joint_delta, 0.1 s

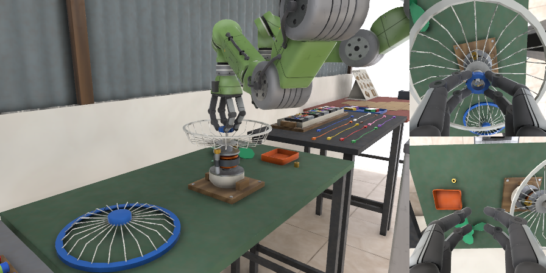R joints 2 -43 87 68 122 146 30, 407 -206 998, 0 0 -100, 0 100 0, 21, tips 18 -18 147, 18 19 147, -18 19 147, -18 -19 147. L joints -30 -7 37 89 105 164 123, 409 7 955, 0 0 -100, -98 21 0, 21, tips 19 20 146, 18 -18 146, -18 -19 146, -18 20 146. Torso joints 804. Base. Camera -148 732 1143, 65 -73 -23, -75 -66 -1

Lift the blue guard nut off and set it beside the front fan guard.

R460507489507494507534501t500500500i500500500m500500500r500500500 L523443644412500500422485t500486495i500521492m500521491r500481492 B500500500
